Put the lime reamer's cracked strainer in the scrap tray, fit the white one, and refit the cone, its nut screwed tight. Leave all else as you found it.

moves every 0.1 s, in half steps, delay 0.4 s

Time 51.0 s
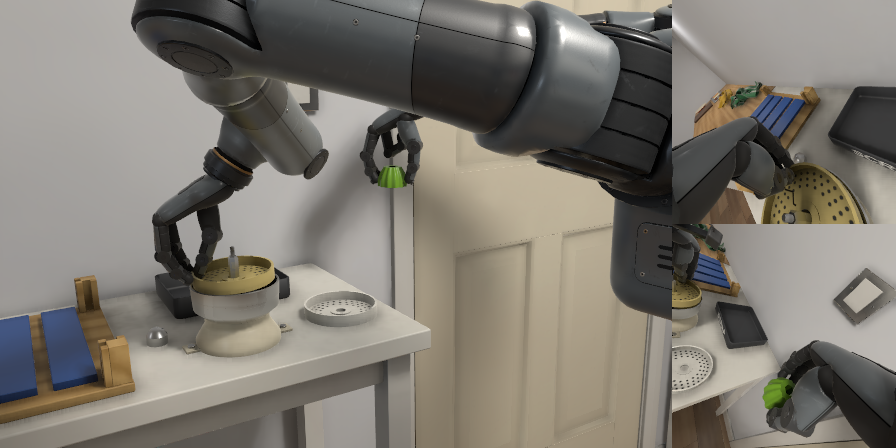C512 R519537512500600500411500546042t517518624i526576625m506576624r486543556e630488501 L446560453500600500600500505000t517461622i524448624m506448624r487452621e476485365

Lt504478491
L500496500t504478490i499514494
L500484500t504477490m500509495
L500470500t504476489i499514493
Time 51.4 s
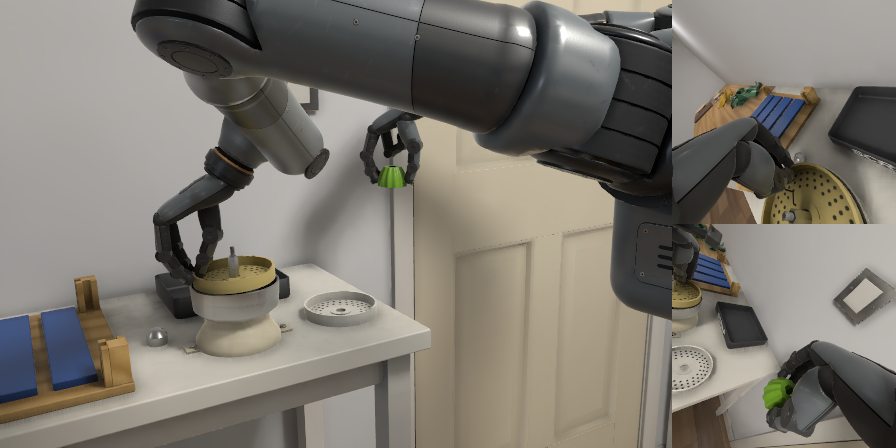C512 R519537512500600500411500546042t517518624i526576625m506576624r486543556e630488501 L446560453500600500600500505000t517461622i524448624m506448624r487452621e476485365

L501456498m500510495
L501446498i499515493
L500444500t504475488
L500450504t504474488e505484498
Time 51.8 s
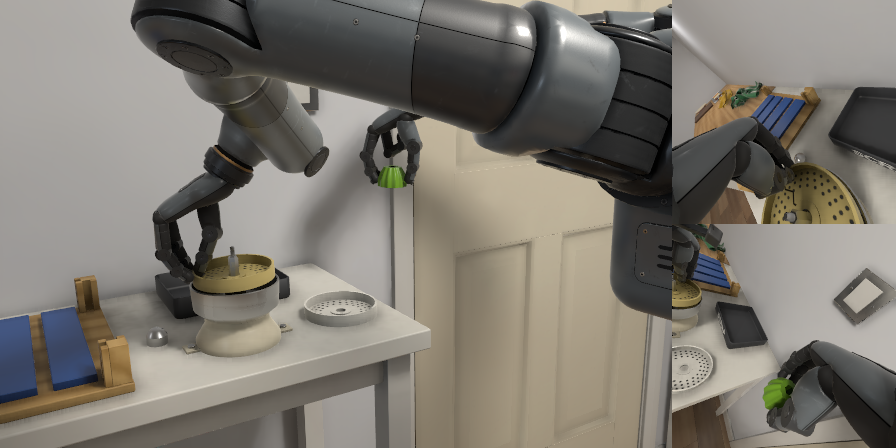C512 R519537512500600500411500546042t517518624i526576625m506576624r486543556e630488501 L446556453500600500600500505000t517461622i524449624m506449624r487452621e477484365

L499458513e505482509
L495468531
L488488565
L483512595
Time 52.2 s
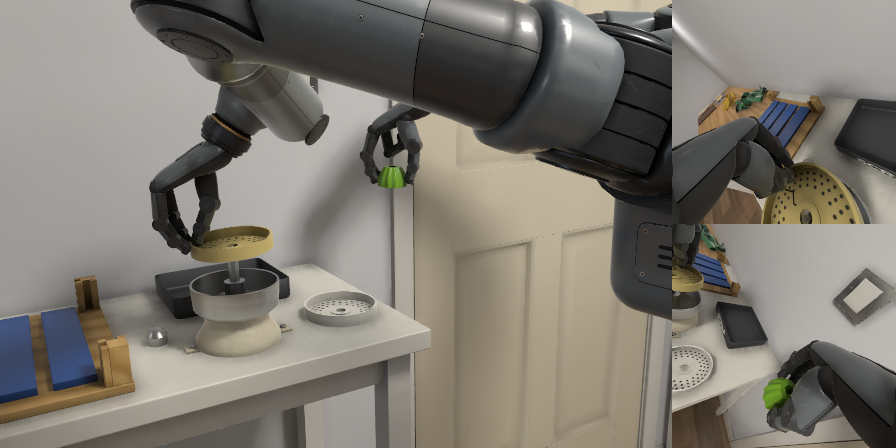C512 R519537512500600500411500546042t517518624i526576625m506576624r486543556e630488501 L446545453500600500600500505000t517460622i524449624m506449625r487452621e478481363

L479534613
L478548620t505475488m500511494e516528624
L480556616e526540622
L480562610e534556619
